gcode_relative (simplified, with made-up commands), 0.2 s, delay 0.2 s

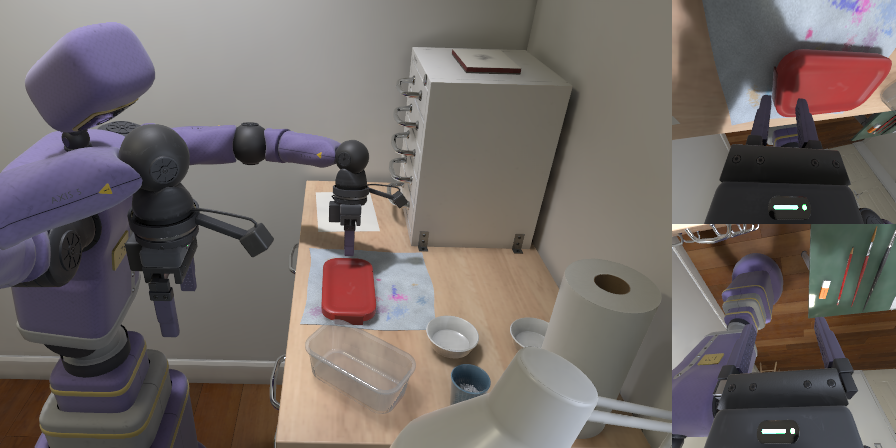R 275 -264 238, 0 0 -100, 0 -100 0, 68. L 482 133 54, 0 -26 -97, 0 -97 26, 28. Camera 445 -721 624, 1 85 -52, 100 0 3

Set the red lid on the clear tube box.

T2 G91 G1 X0.5 Y-0.2 Z-4.8
